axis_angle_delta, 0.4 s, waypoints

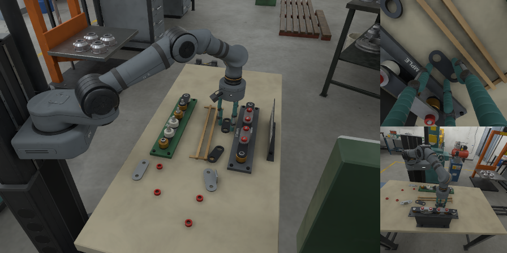R 640 216 865, 0 0 -100, -98 21 0, 52. Base. Camera 489 -710 1581, -1 78 -62, 100 0 -1

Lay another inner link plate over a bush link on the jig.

position: -1.3 0.1 3.2; rotation: 0.09 0.95 0.30 0.3; gripper: 4.4
base: 0.0 0.0 0.0
